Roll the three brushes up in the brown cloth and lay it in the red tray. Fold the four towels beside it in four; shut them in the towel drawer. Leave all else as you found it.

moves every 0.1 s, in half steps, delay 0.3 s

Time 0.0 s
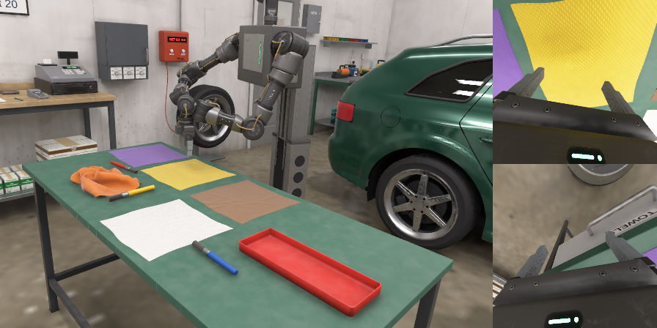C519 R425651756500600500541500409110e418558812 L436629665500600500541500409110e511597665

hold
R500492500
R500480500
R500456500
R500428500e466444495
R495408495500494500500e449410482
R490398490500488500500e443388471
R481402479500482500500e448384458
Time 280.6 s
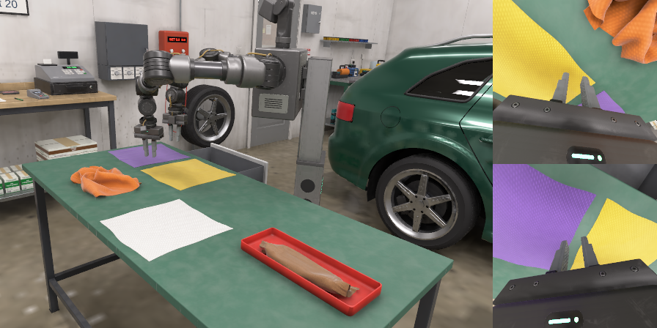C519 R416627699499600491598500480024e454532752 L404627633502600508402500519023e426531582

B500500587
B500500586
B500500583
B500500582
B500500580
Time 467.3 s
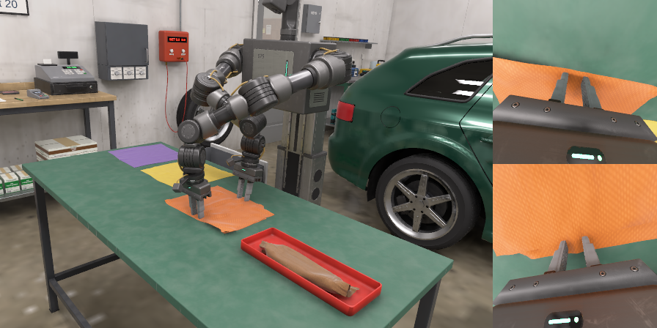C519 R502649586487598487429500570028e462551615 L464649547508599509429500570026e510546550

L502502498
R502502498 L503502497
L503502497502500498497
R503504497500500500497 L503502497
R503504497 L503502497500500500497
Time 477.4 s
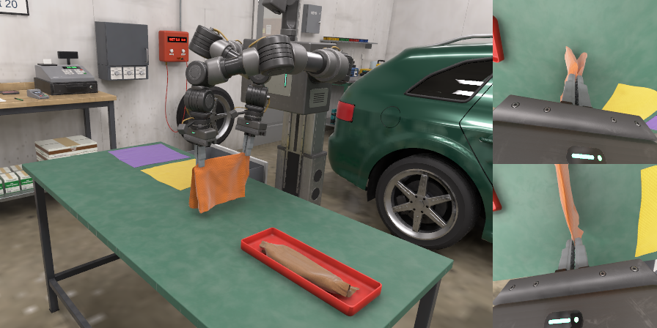C519 R503604586488598488428500570004e462508613 L466604550502600503429500570003e520514537

hold
hold
hold
hold
hold
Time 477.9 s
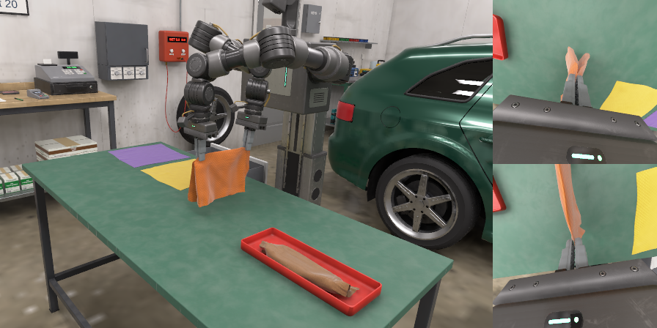C519 R503600586488598488428500570004e461505614 L465600550502600503429500570003e520509538

hold
hold
hold
hold
hold
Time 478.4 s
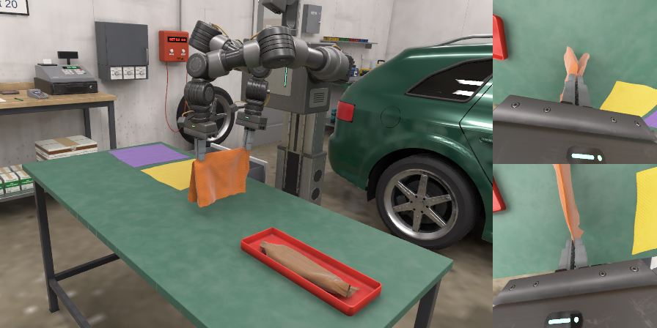C519 R503600586488598488428500570004e461505614 L465600550502600503429500570003e520509538

hold
hold
hold
hold
hold
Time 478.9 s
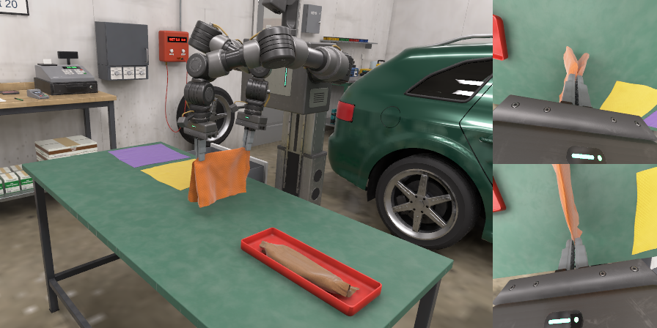C519 R503600586488598488428500570004e461505614 L465600550502600503429500570003e520509538

hold
hold
hold
hold
hold
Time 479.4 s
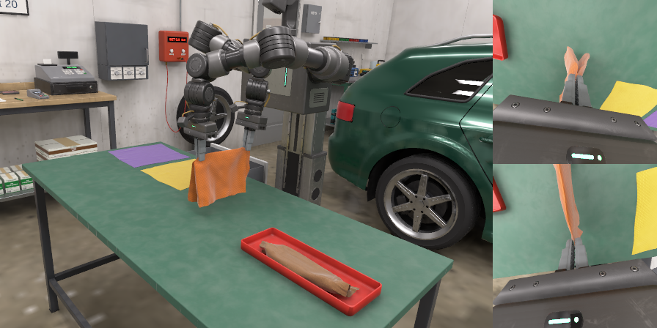C519 R503600586488598488428500570004e461505614 L465600550502600503429500570003e520509538

B500500498
B500500493
B500500486
B500500479
R498498502 B500500472
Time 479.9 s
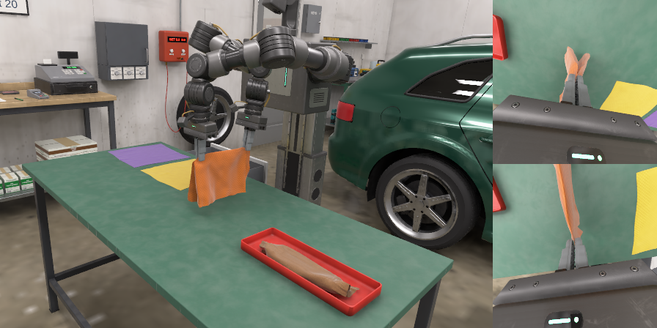C519 R503600586488598488428500570004e461505614 L465600550502600503429500570003e520509538

B500500465
L498500502 B500500459
R498500502500502500500 B500500453
L498498502 B500500447
B500500441
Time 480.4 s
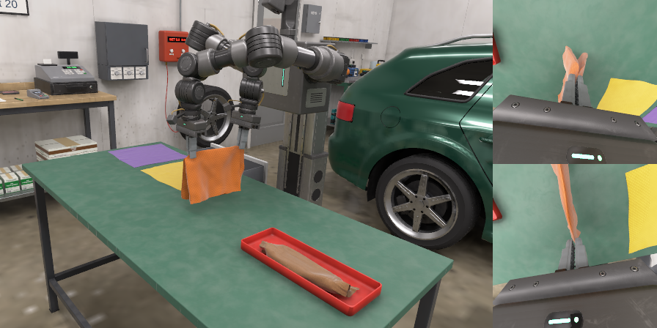C519 R495600591486598489436500577004e456505624 L454600559502600502436500577003e505509542

L498498502 B500500436
L498500502 B500500433
B500500428
B500500424
B500500421
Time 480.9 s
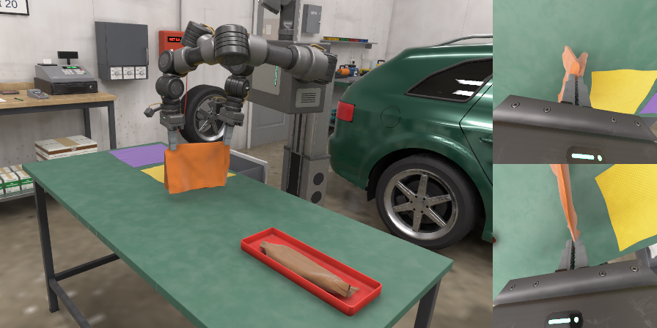C519 R481600604484598492454500589004e449505646 L434600582503600502454500589002e479509555

B500500419
B500500416
L500498502 B500500415
L500498502 B500500412
B500500413
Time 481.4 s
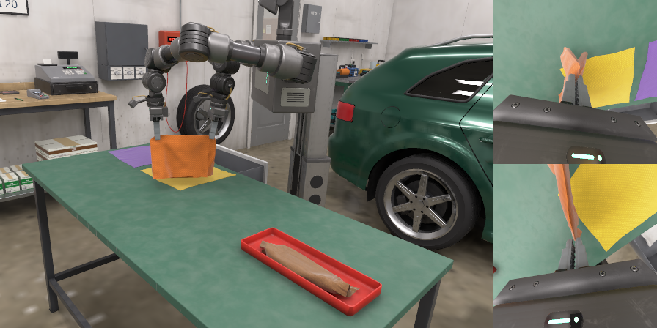C519 R466600626483598497481500598004e447505676 L414600618503600501481500598002e450509580

B500500412
B500500413
B500500415
B500500416
B500500419
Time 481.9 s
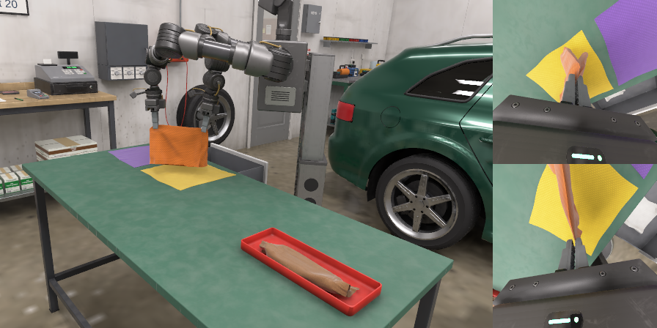C519 R457600655483598503513500599004e455505708 L406600664504600500513500599002e427509616

B500500421
B500500425
B500500430
L500500498 B500500435
B500500438
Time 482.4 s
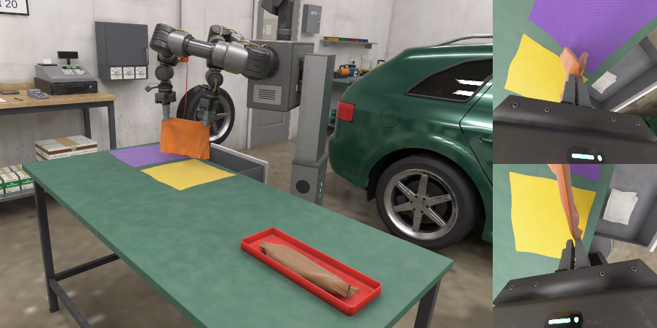C519 R457600680484598507539500592004e468505729 L410600703503600499539500592002e419509647

B500500443
B500500449
B500500456
B500500461
B500500468
